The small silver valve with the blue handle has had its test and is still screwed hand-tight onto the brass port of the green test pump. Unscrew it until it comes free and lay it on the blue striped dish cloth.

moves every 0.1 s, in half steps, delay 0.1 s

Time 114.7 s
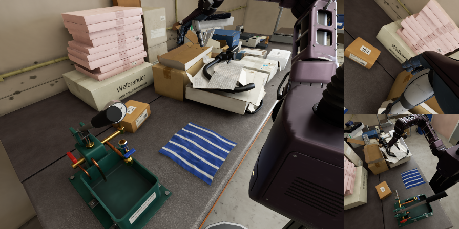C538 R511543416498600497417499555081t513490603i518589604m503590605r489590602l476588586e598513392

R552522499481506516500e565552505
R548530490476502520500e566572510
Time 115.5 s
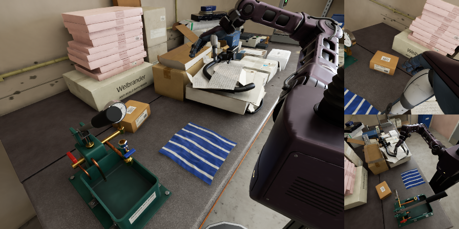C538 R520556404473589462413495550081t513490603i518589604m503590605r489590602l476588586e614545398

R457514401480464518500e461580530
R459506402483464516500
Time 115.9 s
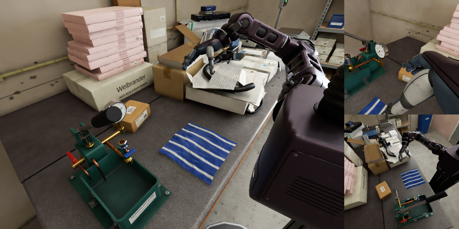C538 R513558384474579445405489529081t513490603i518589604m503590605r489590602l476588586e603561405

R483494440496478507500e480498509
R491496461497486505500e482504506
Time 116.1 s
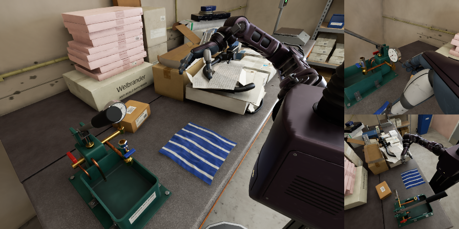C538 R511558377477577441403487521081t513490603i518589604m503590605r489590602l476588586e601561406

R495498481e492502502
R497500493500498500500e500496500
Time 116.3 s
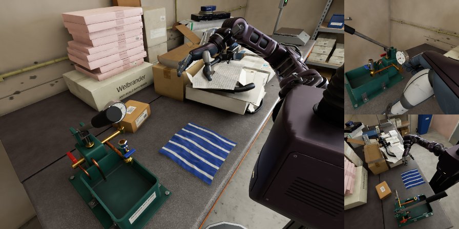C538 R510557374479577439402486517081t513490603i518589604m503590605r489590602l476588586e600561406

Re503498499
hold
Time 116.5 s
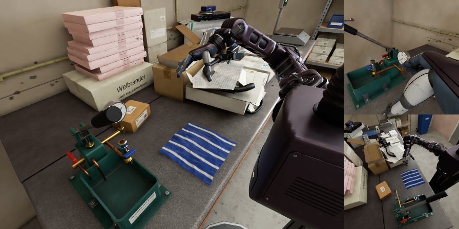C538 R510558374479577439402486516081t513490603i518589604m503590605r489590602l476588586e600561406

hold
R481506486505504496500t500509501i500491501m500491500r500491500l500493504
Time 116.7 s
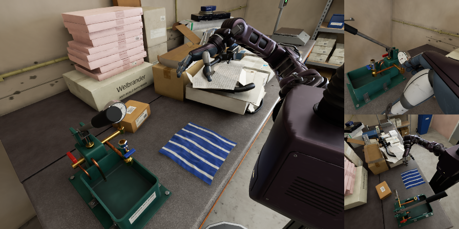C538 R510558374479577439402486516081t513490603i518589604m503590605r489590602l476588586e599561406

R461516472511508490500t500512501i500488501m500488500r500488500l500491504
R438526455520510486500t500513501i500487501m500488500r500488500l501491504
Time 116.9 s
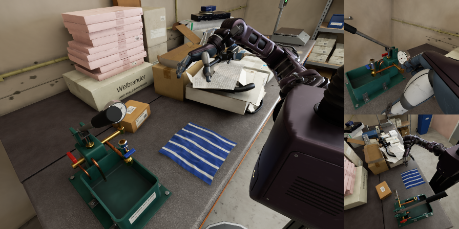C538 R506560371480580443402489519068t513499605i518579606m503580605r490580602l476580589e594563408

R425534447524514484500t500505501i500499500m500499500r500495500e384506521
R421538442526516485500t501520500i500490501m500495500r500495500l500496502e382480512
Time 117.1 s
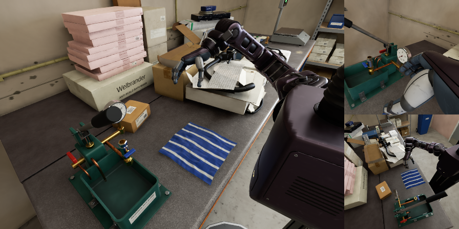C538 R500562367482584449403492521062t513502605i518576606m503578605r490577602l477578590e582565410

R423538441527516486500t500507500i500498500m500498500r500497500e385466504
R428538442527516486500t501523497i500488500m500492500l500498501e385452496
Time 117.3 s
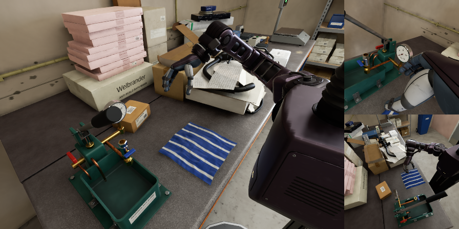C538 R491567361484590460404495527048t513513605i518572606m503576605r490575602l477576591e570562411

R426538441527516486500t500492499i500502499m500498500
R423542439528518484500e378424470
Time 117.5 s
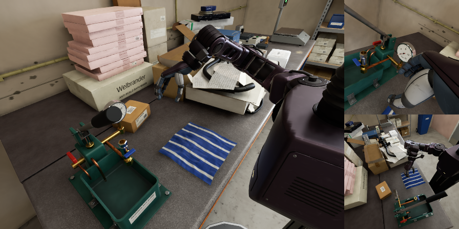C538 R486570357486593467405497531039t513519604i518568606m503573605r490574602l477576592e558557409

R419544434530518486500t499486500e377402453
R416544434531518484500e379386433
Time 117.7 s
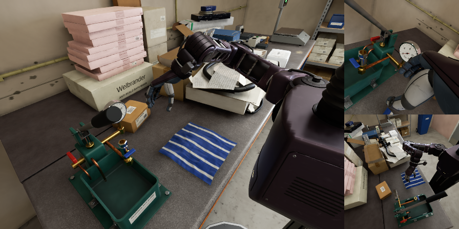C538 R478575352490597477407499536054t513507604i518573605m503574605r490574602l477576592e546548405

R421542438530518486500e381404415
R431536448527516486500e400424415
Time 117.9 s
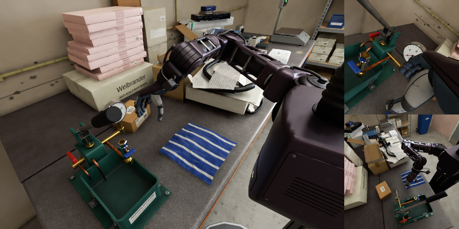C538 R470579346494599487409500541056t512505604i518574605m503574605r490574602l477576592e534538397

R445530459521514489500e423444422
R462522470514510492500e448462440
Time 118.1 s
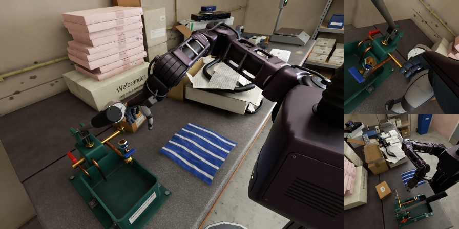C538 R464582342498600495411500546056t512505604i518574605m503574605r490574602l477576592e526533389

R474514477510508495500e463476454
R488506485e479488473
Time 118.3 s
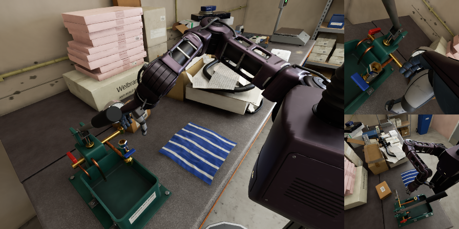C538 R462584340500600499412500548056t512505604i518574605m503574605r490574602l477576592e522530384

R495502492503502499500
hold
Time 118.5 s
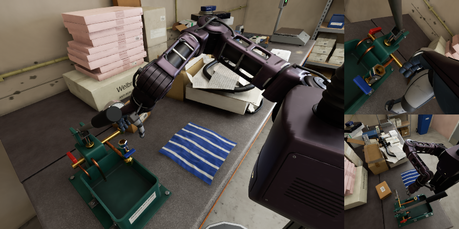C538 R461584339500600500413500549056t512505604i518574605m503574605r490574602l477576592e521529383

hold
R501500498
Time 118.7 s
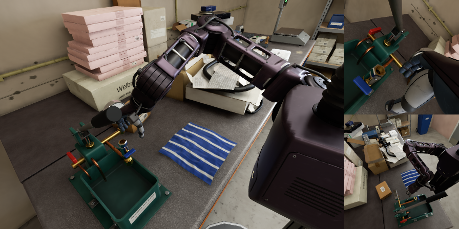C538 R461584340500600500413500549056t512505604i518574605m503574605r490574602l477576592e521529383

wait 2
R501500494
hold
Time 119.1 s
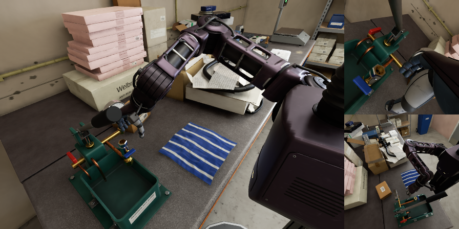C538 R461584340500600500413500549056t512505604i518574605m503574605r490574602l477576592e521529383

hold
hold
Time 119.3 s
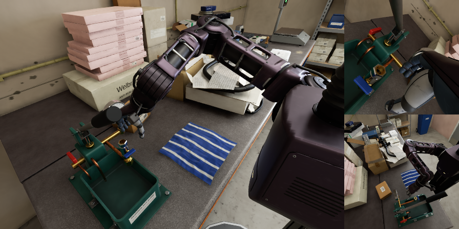C538 R461584339500600500413500549056t512505604i518574605m503574605r490574602l477576592e521529383

R499506490e495496492
R498514480e489492484
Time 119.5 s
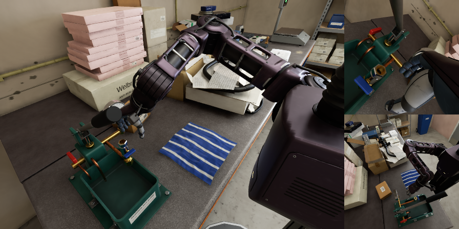C538 R461585339500600500413500549056t512505604i518574605m503574605r490574602l477576592e520529383

R494526468500502500500e479488469
R489532460500506500500e472486457
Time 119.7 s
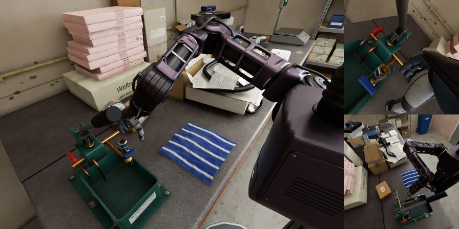C538 R461587336500600500413500549056t512505604i518574605m503574605r490574602l477576592e519528380

R484532462500508500500e470484449
R482526468500510500500t500506500i500495500m500495500r500495500l500496500e474482451
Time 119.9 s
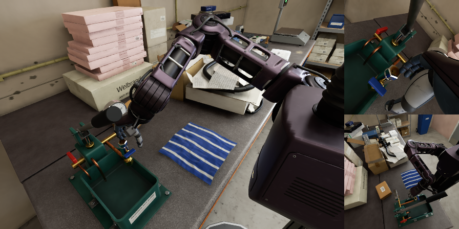C538 R459590333500600500414500552056t512505604i518574605m503574605r490574602l477576592e516527375

R484518476500508500500l500495500e481484458
R489512484500506500500t500506500i500495500m500495500r500495500l500496500e487488468
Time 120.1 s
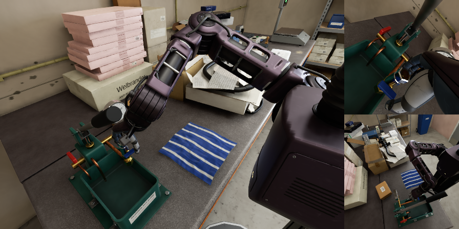C538 R457593330500600500416500554049t512509604i518570605m503570605r490571602l477572592e513525371

Rt500505500i500495500m500495500r500495500l500496500
Rt500504500i500495500m500495500r500495500l500495500
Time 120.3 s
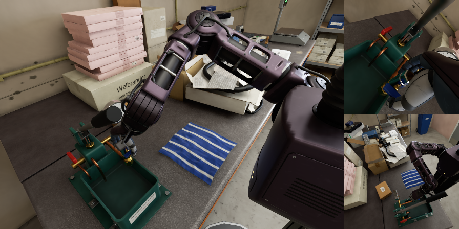C538 R456593329500600500417500555044t512511604i518568605m503568605r490568602l477570592e513524369

Rt500499500i500495500m500495500r500495500
Ri500495500m500495500r500495500l500496500
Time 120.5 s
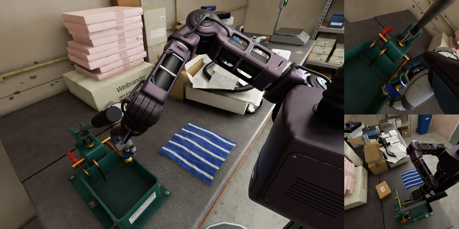C538 R457593330500600500417500555041t512511604i518565605m503565605r490565602l477566592e513524369

Ri500499500m500495500r500495500l500495500
Rt500506500i500498500m500499500r500495500l500495500
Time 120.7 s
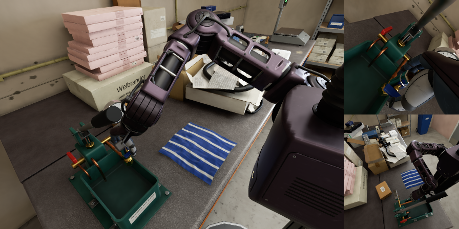C538 R456593330500600500417500555041t512510604i518564605m503563606r490561602l477563592e513524369

Rt501517498i500493499m500497499
Rt502526495i500488498m500495498
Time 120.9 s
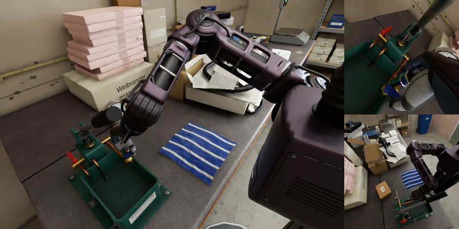C538 R456593330500600500417500555039t513512605i518563605m503563606r490559602l477561592e513524369

Rt502526494i499487497m500493497
R501498498t501518497i499488498m500492498r500498500l500497500
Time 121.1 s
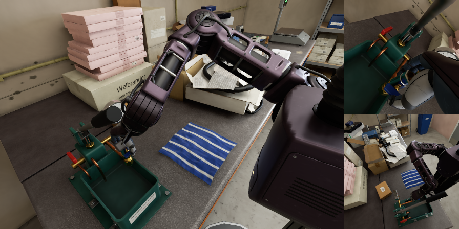C538 R457593329500600500417500555037t513514604i518563605m503563605r490559602l477561592e513524369

hold
Rr500498500l500498500
hold
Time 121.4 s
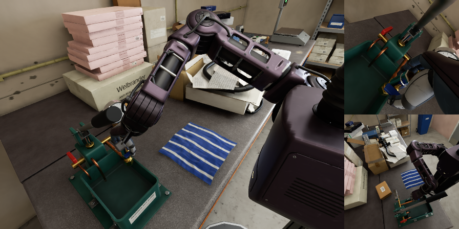C538 R457593329500600500417500555037t513513605i518563606m503563605r490557602l477558592e513524369

hold
R503498499500490500500e508490502
R503498499500478500500e513488510
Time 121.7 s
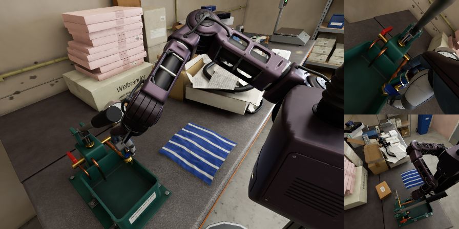C538 R457593329500600500416500554037t513513605i518563606m503563605r490556602l477558592e513524369

R503498502500462500500
R503498502500452500500t499520496m501493498
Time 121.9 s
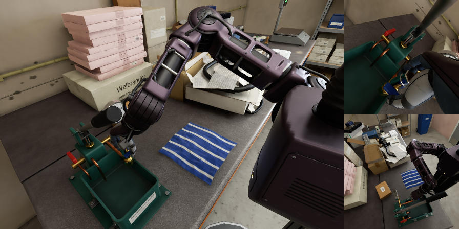C538 R457593330500600500410501544037t516513605i518563606m503562605r490556602l477558592e515523371

R503498502500442500500t497522495i500486497m501492498
R503498502499438502500t493525493i500485496e530510547
